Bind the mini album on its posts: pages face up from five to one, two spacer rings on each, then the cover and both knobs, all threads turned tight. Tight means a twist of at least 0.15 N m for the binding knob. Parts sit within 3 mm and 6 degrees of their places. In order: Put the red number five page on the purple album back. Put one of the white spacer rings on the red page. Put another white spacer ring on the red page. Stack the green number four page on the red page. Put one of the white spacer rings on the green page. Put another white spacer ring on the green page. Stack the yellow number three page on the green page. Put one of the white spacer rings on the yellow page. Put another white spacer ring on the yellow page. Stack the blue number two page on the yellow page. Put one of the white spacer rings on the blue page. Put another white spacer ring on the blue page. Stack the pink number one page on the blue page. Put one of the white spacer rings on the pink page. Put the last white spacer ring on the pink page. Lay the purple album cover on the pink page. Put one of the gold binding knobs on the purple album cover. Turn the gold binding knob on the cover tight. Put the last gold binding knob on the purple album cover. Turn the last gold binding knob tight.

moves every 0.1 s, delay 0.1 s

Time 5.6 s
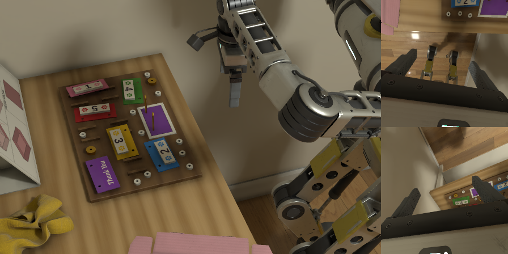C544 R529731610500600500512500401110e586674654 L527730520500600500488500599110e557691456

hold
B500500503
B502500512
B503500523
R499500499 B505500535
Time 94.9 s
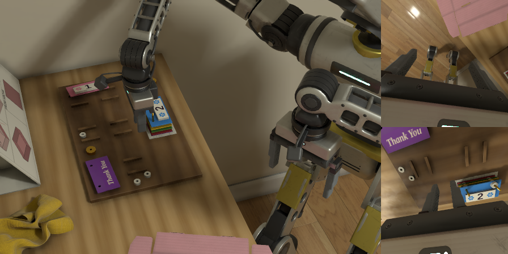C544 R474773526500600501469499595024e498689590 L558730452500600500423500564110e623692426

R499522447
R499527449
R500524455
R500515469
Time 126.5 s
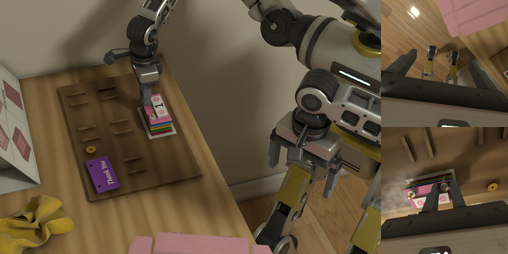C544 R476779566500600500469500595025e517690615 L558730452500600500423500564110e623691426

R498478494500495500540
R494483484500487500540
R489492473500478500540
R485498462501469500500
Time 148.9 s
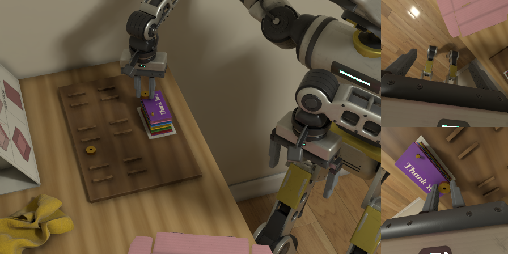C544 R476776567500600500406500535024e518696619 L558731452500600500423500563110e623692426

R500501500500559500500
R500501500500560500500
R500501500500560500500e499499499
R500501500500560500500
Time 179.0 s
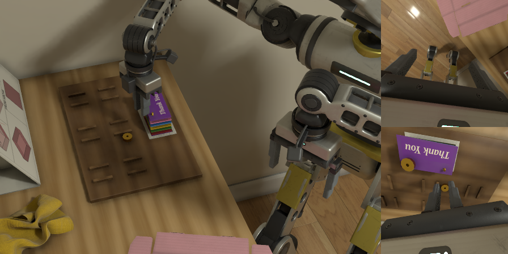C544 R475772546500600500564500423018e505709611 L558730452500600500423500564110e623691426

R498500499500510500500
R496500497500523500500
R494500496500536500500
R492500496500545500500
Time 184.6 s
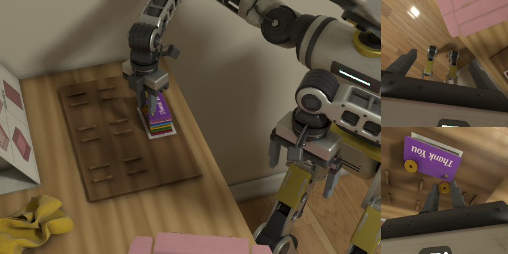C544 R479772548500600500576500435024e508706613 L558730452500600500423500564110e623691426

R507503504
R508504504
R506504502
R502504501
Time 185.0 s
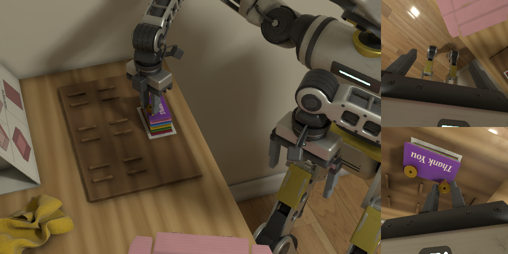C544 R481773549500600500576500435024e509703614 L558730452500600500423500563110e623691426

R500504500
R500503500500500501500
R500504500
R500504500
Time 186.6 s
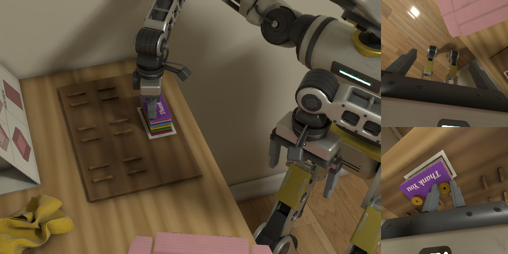C544 R481776549500600500469500405024e509703613 L558730452500600500423500564110e623691426

R500501500500558500500e500502501
R500501500499557500500
R500501500499557500500
R500501500500558500500
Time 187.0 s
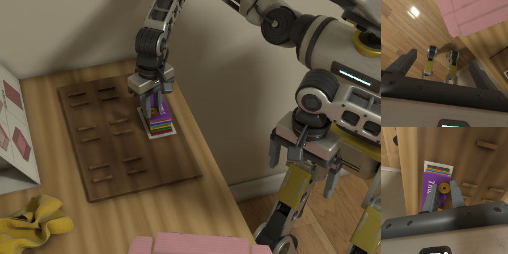C544 R482776549500600500414500450024e509703614 L558730452500600500423500564110e623691426

R500501500500558500500
R500501500500557500500
R500501500500557500500
R500501500500557500500
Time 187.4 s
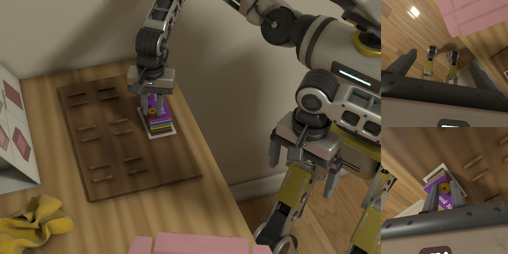C544 R482776549500600500405500531024e509702613 L558730452500600500423500564110e623691426

R500501500500557500500
R500501500500557500500
R500501500500557500500e500502501
R500501500500557500500
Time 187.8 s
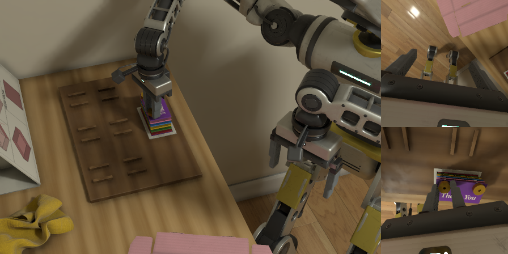C544 R482776549500600500469500595024e509701613 L558730452500600500423500564110e623691426

R500501500500557500500
R500501500500557500500
R500501500500557500500
R500501500500557500500
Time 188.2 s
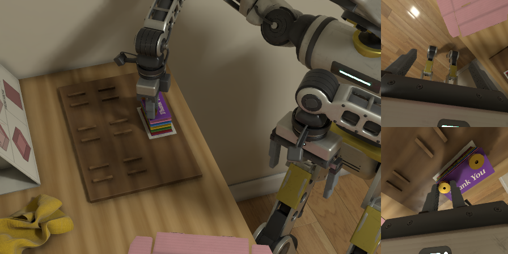C544 R482776549500600500550500587024e509701613 L558730452500600500423500564110e623691426

R500501500500557500500
R500501500500557500500
R500501500500556500500
R500501500500553500500
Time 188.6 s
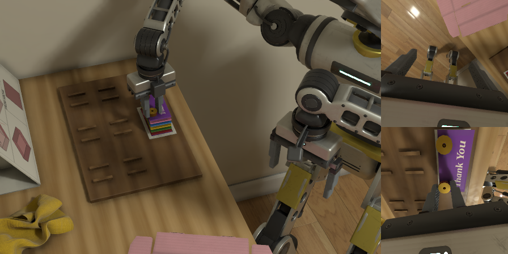C544 R482776549500600500597500522024e509700613 L558730452500600500423500564110e623691426

R500501500500540500500
R500501500500525500510
R500501500500512500508
hold
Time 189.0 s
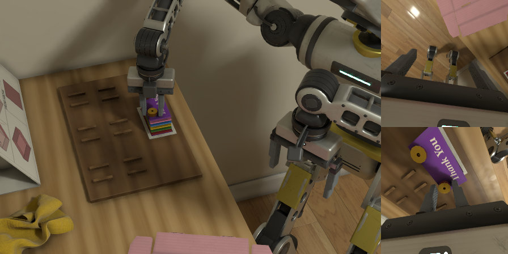C544 R482776549500600500600500490032e509700612 L558730452500600500423500564110e623691426

hold
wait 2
R500500500500492500500e501503503
R500500500500482500500
R500500500500465500500
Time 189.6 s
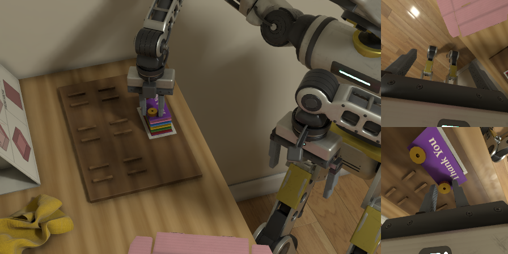C544 R482776549500600500600500502032e509701613 L558731452500600500423500563110e623692426

R500500500500451500500
R500500500500443500500
R500500500500441500500
R500500500500441500500
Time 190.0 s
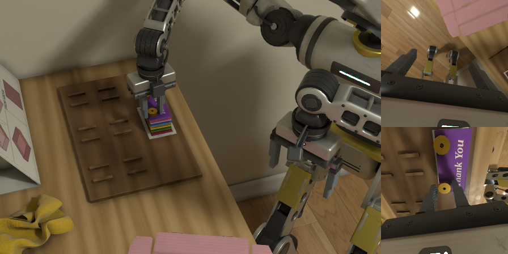C544 R482776549500600500577500564032e509701613 L558730452500600500423500563110e623691426

R500500500500441500500
R500500500500440500500
R500500500500440500500
R500500500500441500500
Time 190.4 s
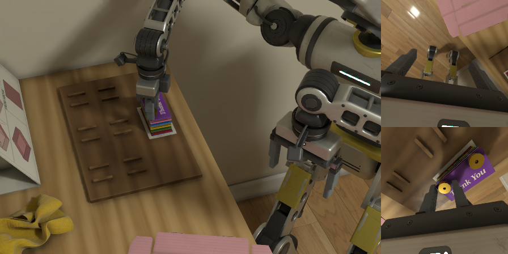C544 R482776549500600500489500599032e509701613 L558730452500600500423500564110e623691426

R500500500500441500500
R500500500500441500500
R500500500500440500500
R500500500500440500500e500505502
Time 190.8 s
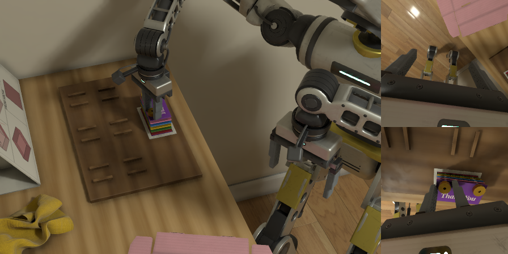C544 R482776549500600500424500565032e509702613 L558730452500600500423500564110e623691426

R500500500500441500500
R500500500500441500500
R500500500500441500500
R500500500500441500500
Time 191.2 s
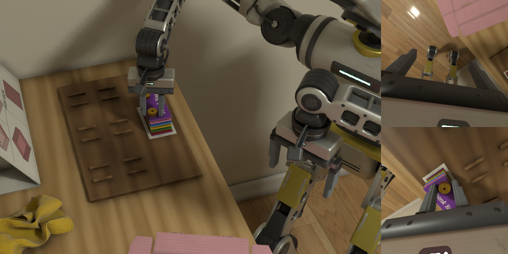C544 R482776549500600500404500472032e509703613 L558730452500600500423500564110e623691426

R500500500500441500500
R500500500500440500500
R500499500500440500500
R500499500500441500500
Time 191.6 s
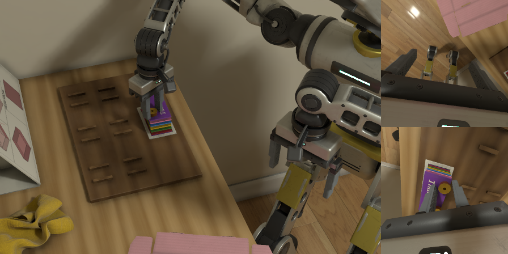C544 R482776549500600500460500409032e509703614 L558730452500600500423500564110e623691426

R500500500500441500500
R500500500500441500500
R499500500500444500500
R500500500500458500500
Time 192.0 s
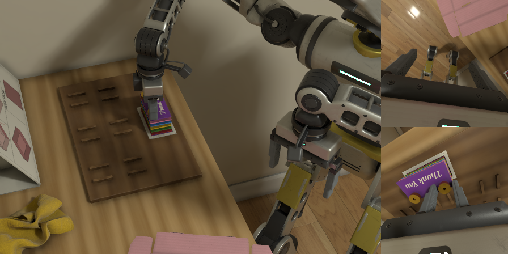C544 R482776549500600500542500409032e509703614 L558730452500600500423500563110e623691426

R500500500500473500485
R500500500500487500500
hold
hold
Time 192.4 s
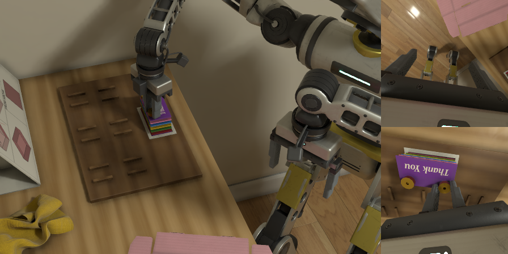C544 R482776549500600500563500423024e509703614 L558730452500600500423500564110e623691426

R500500500500501500500
R500500500500508500500
R500500500500518500504
R500500500500535500500e500503501
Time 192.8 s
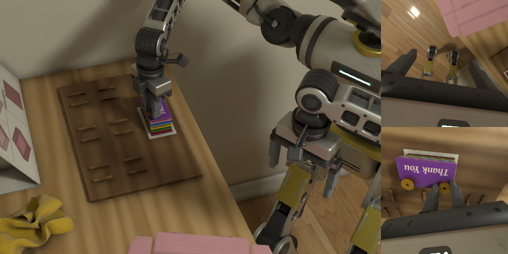C544 R482776549500600500553500415024e509703614 L558730452500600500423500563110e623691426

R500500500500550500500
R500500500500557500500
R500500500500559500500
R500500500500559500500
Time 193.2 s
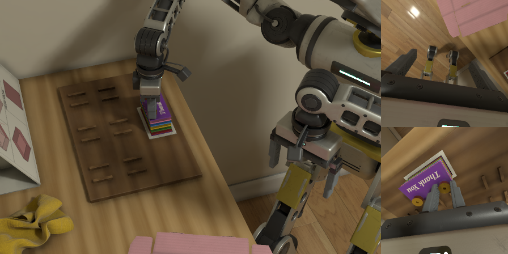C544 R482776549500600500467500406024e509703614 L558730452500600500423500564110e623691426

R500500500500559500500
R500500500500560500500
R500500500500560500500
R500500500500559500500
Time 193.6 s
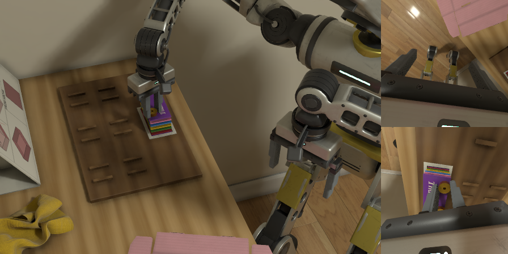C544 R482776549500600500406500465024e509702613 L558730452500600500423500564110e623691426

R500500500500559500500
R500500500500560500500
R500501500500560500500
R500501500500559500500e500501501
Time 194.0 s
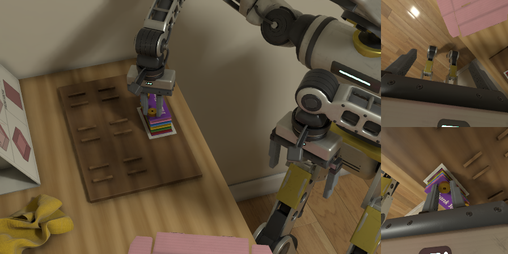C544 R482776549500600500408500539024e509702613 L558730452500600500423500564110e623691426

R500501500499559500500
R500501500499560500500
R500501500500560500500
R500501500500559500500
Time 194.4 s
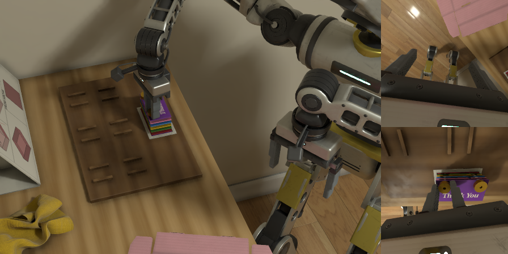C544 R482776549499600500471500596024e509701613 L558730452500600500423500564110e623691426

R500501500500559500500
R500501500500560499500
R500501500500560499500e499502499
R500501500500559500500
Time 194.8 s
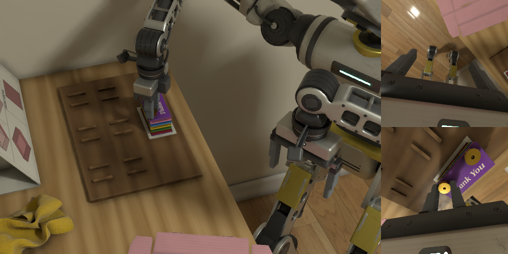C544 R482776549500600500563500577024e509701613 L558731452500600500423500563110e623691426

R500501500500559500500
R500501500500559500500
R500501500500556500500
R500501500500543500500
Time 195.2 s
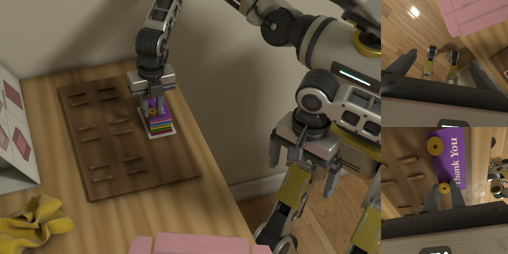C544 R482776549500600500599500515024e509700613 L558730452500600500423500563110e623691426

R500501500500527500510
R500501500500513500508
hold
hold
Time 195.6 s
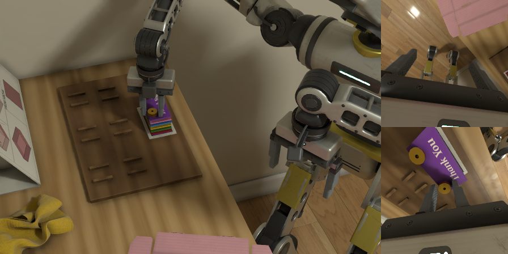C544 R482777549500600500599500489032e509700612 L558730452500600500423500564110e623691426

hold
hold
R500500500500492500500
R500500500500482500500
R500500500500465500500
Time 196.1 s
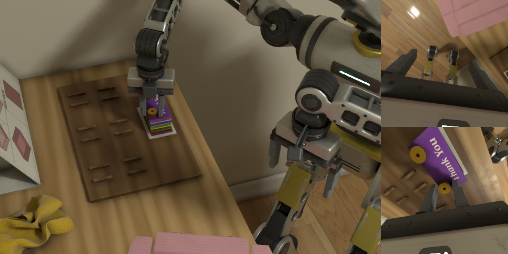C544 R482777549500600500600500502032e509700612 L558730452500600500423500564110e623691426

R500499500500451500500e501503503
R500499500500443500500
R500500500500441500500
R500501500500441500500
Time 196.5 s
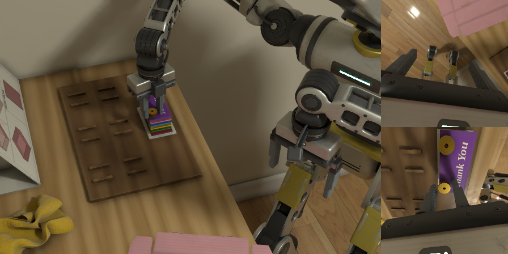C544 R482777549500600500570500572032e509701613 L558730452500600500423500564110e623691426

R500500500500441500500
R500500500500440500500
R500500500500440500500
R500500500500441500500
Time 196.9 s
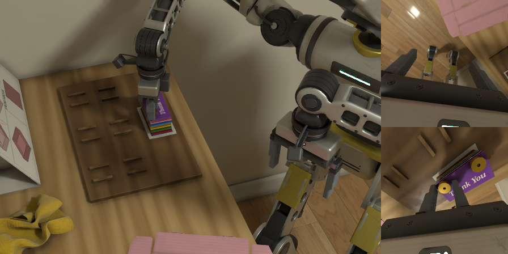C544 R482777549500600500490500599032e509701613 L558730452500600500423500564110e623691426

R500500500500441500500
R500500500500441500500
R500500500500441500500
R500500500500440500500
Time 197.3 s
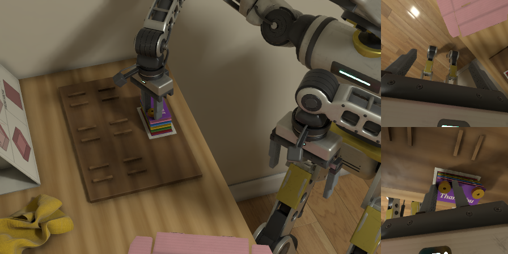C544 R482777549500600500412500547032e509702613 L558730452500600500423500564110e623691426

R500500500500440500500e500503501
R500500500500441500500
R500500500500441500500
R500500500500441500500
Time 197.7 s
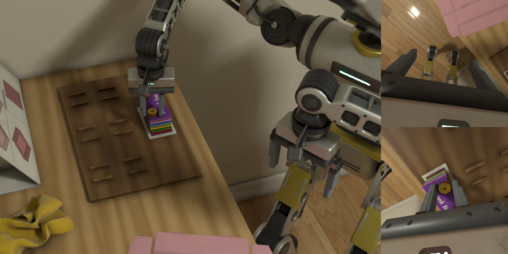C544 R482777549500600500407500463032e509702613 L558730452500600500423500563110e623691426

R500500500500441500500
R500500500500440500500
R500500500500440500500
R500500500500441500500
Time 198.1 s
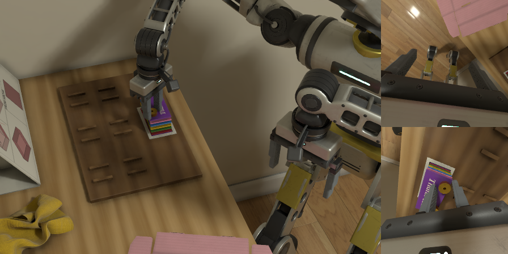C544 R482777549500600500459500409032e509702613 L558730452500600500423500563110e623691426

R500500500500441500500e500504501
R500500500500441500500
R500500500500444500500
R500500500500458500500
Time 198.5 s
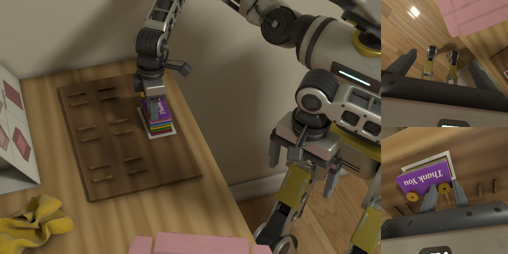C544 R482777549500600500541500409032e509703614 L558730452500600500423500564110e623692426

R500500500500473500486
R500500500500487500500
R500500500
hold
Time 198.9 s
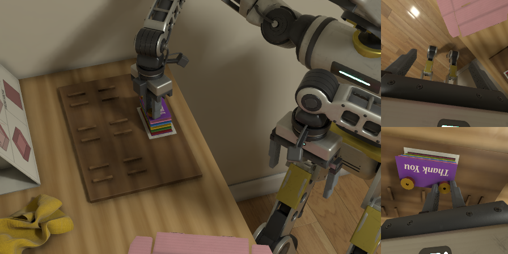C544 R482777549500600500563500422024e509703614 L558730452500600500423500564110e623692426

R500500500500502500500
R500500500500508500500
R500500500500518500500
R500500500500535500500
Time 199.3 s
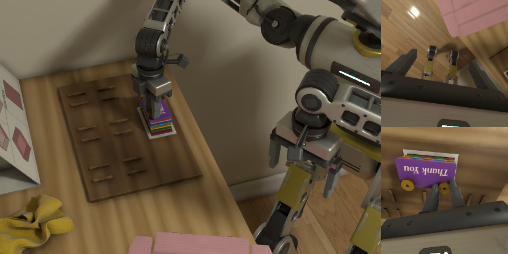C544 R482777549500600500552500415024e509703614 L558730452500600500423500564110e623692426

R500500500500549500500
R500500500500556500500
R500500500500559500500
R500500500500560500500
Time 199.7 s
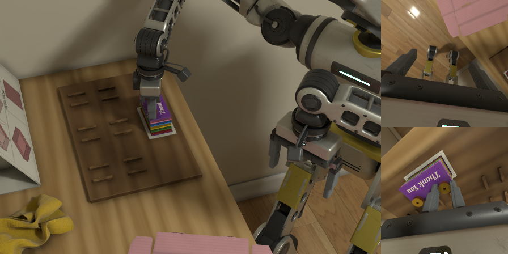C544 R482777549500600500477500403024e509703613 L558730452500600500423500564110e623692426

R500500500500560500500
R500500500500559500500e500502501
R500500500500559500500
R500500500500559500500
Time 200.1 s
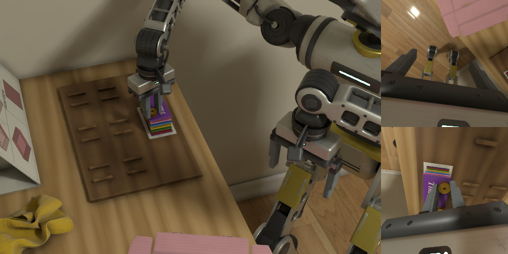C544 R482777549500600500411500455024e509703613 L558730452500600500423500564110e623692426

R500500500500560500500
R500500500499560500500
R500500500499560500500
R500500500500559500500
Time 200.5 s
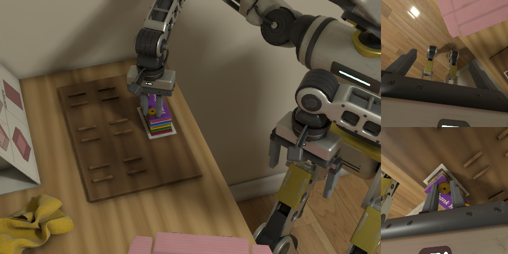C544 R481777549500600500408500540024e509702613 L558730452500600500423500564110e623692426

R500500500500559500500
R500500500500559500500
R500500500500559500500e500502501
R500500500500560500500
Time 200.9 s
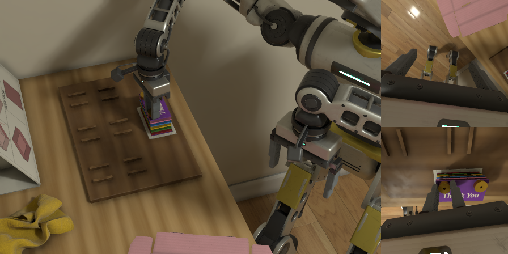C544 R481777549500600500481500598024e509702613 L558731452500600500423500564110e623692426

R500500500500560500500
R500500500500560500500
R500500500499559500500
R500500500499559500500
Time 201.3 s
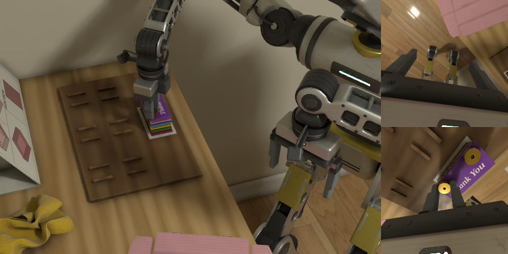C544 R481777549499600500563500577024e509701613 L558730452500600500423500563110e623692426

R500500500500559500500
R500500500500559500500
R500500500500556500500
R500500500500543500500
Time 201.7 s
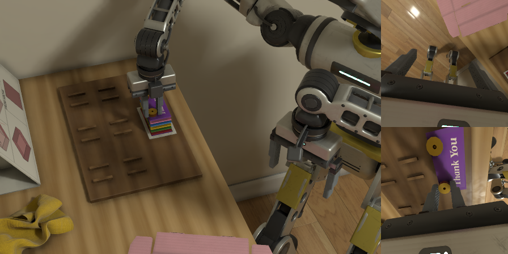C544 R481777549499600500600500506024e509700612 L558730452500600500423500564110e623692426

R500500500499527500510
R500500500499513500508
hold
hold
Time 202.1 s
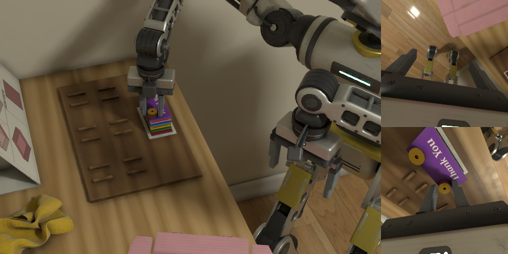C544 R481777549499600500599501489032e509699613 L558730452500600500423500564110e623692426

hold
hold
R500500500500492500500
R500500500500482500500e499504500
R500500500501465500500
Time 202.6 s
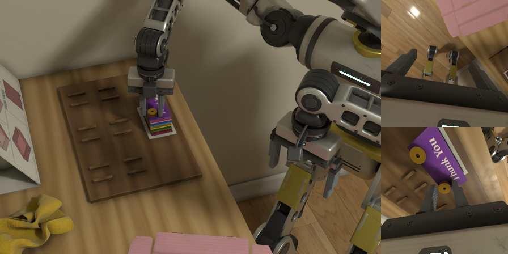C544 R481777549500600500600500501032e509700613 L558730452500600500423500564110e623691426

R500500500501450500500
R500500500500443500500
R500500500500441500500
R500500500500441500500
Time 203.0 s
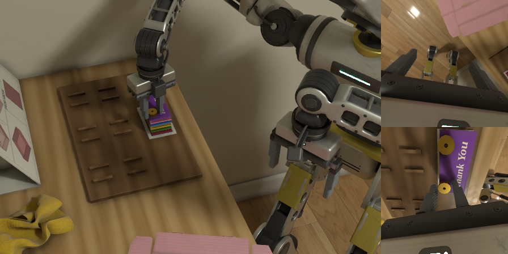C544 R482777549500600500561500579032e509701613 L558730452500600500423500564110e623691426

R500500500500441500500
R500500500500441500500
R500500500500440500500
R500500500500440500500
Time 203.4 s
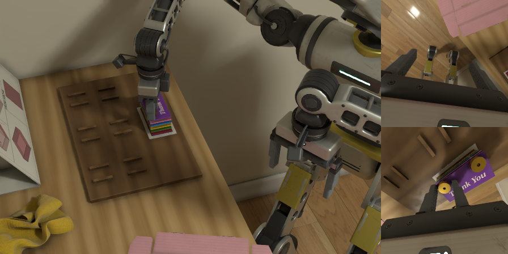C544 R482777549500600500479500598032e509701613 L558730452500600500423500563110e623691426

R500500500500441500500e500503501
R500500500500441500500
R500500500500441500500
R500500500500441500500
